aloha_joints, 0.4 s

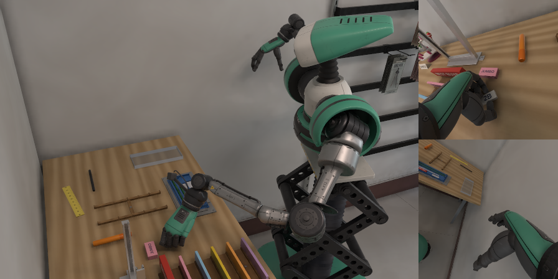R joints -43 43 116 142 111 -108 8, 174 -410 318, 0 0 -100, 100 0 0, 96, tips 15 -12 123, 21 106 124, 4 106 125, -13 107 122, -28 104 102. L joints 41 44 -42 99 16 -87 94, 569 294 1, 15 -11 -98, -56 -83 1, 10, tips 18 -28 107, 18 -63 108, 7 -43 74, -10 -40 66, -21 -40 59. Torso joints 234. Base. Camera 484 1213 901, -3 -87 -50, -100 3 1
[0.708, 0.769, -0.733, 1.723, 0.288, -1.516, 1.646, 0.11, 0.018, -0.028, 0.107, 0.018, -0.063, 0.108, 0.007, -0.043, 0.074, -0.010, -0.040, 0.066, -0.021, -0.040, 0.059, -0.754, 0.749, 2.028, 2.475, 1.945, -1.881, 0.136, 1.00, 0.015, -0.012, 0.123, 0.021, 0.106, 0.124, 0.004, 0.106, 0.125, -0.013, 0.107, 0.122, -0.028, 0.104, 0.102, 0.234, 0.000, 0.000, 0.000]

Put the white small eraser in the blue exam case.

[0.708, 0.769, -0.733, 1.722, 0.288, -1.516, 1.646, 0.06, 0.018, -0.031, 0.106, 0.018, -0.058, 0.107, 0.007, -0.043, 0.072, -0.010, -0.040, 0.064, -0.021, -0.040, 0.058, -0.755, 0.750, 2.028, 2.475, 1.945, -1.881, 0.136, 1.00, 0.015, -0.012, 0.123, 0.021, 0.106, 0.124, 0.004, 0.106, 0.125, -0.013, 0.107, 0.122, -0.028, 0.104, 0.102, 0.234, 0.000, 0.000, 0.000]
